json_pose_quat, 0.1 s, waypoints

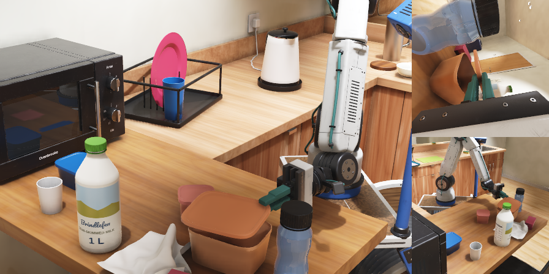R 538 439 124, 82 56 -9, 8 5 100, 9. Camera 788 1521 732, -10 -92 -38, -99 10 2
{"arm": {"position": [0.538, 0.439, 0.124], "rotation": [0.314, 0.349, 0.652, 0.596], "gripper": 0.009}}

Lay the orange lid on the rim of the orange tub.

{"arm": {"position": [0.539, 0.440, 0.113], "rotation": [0.317, 0.347, 0.649, 0.598], "gripper": 0.008}}
